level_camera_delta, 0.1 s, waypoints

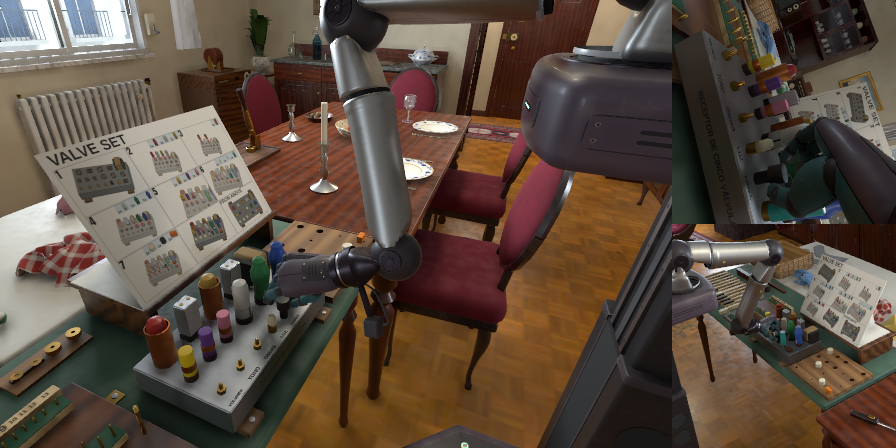R -87 457 527, -39 81 45, -92 -31 -24, 17, tips 15 25 124, 15 69 125, 7 43 68, -9 40 60, -22 41 53. Base. Camera 558, 1 49 87, 100 -2 0

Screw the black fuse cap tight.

R501500502500439498501t500499500i500500500m499500505r499499504l501497505 B500500499
